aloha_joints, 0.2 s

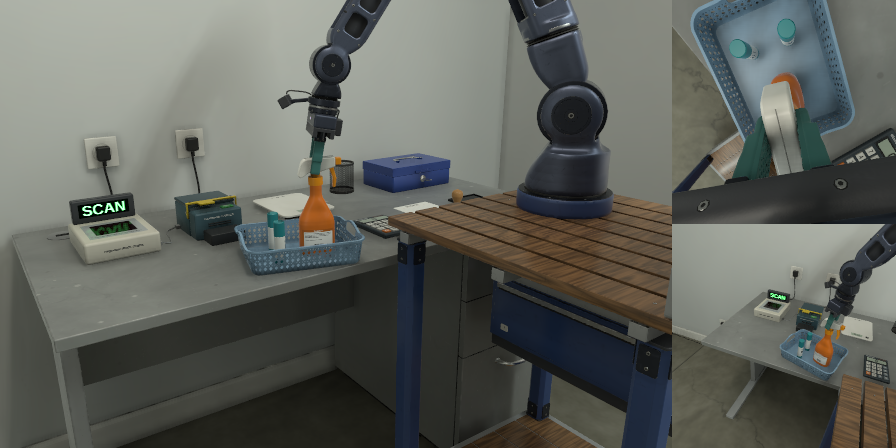R joints -34 19 22 130 -13 23 -1, 458 372 204, 7 16 -98, 92 -39 0, 24. Camera -647 1028 464, 80 -52 -29, -54 -84 -1
[-0.599, 0.335, 0.388, 2.260, -0.222, 0.407, -0.017, 0.22]

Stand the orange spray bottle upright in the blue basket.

[-0.599, 0.335, 0.388, 2.261, -0.222, 0.407, -0.017, 0.54]
